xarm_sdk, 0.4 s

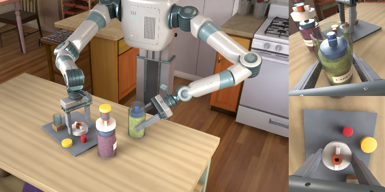R 735 -52 36, 0 0 -100, 88 -47 0, 78. L 630 179 65, 57 -67 -47, -76 -65 0, 79. Base. Camera 1689 635 887, -80 -31 -51, -38 92 3
right.set_servo_cartesian([735.1, -52.3, 36.1, -179.9, 0.2, 61.8])
right.set_gripper_position(518)
left.set_servo_cartesian([630.2, 179.1, 65.4, -180.0, -62.1, -49.7])
left.set_gripper_position(525)
base.move(0.0, 0.0, 0.0)

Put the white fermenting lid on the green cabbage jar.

right.set_servo_cartesian([721.4, -4.0, 125.4, -179.9, 0.2, 62.2])
right.set_gripper_position(451)
left.set_servo_cartesian([629.9, 179.4, 62.5, -180.2, -61.8, -49.5])
left.set_gripper_position(503)
base.move(-0.2, -0.1, 0.0)
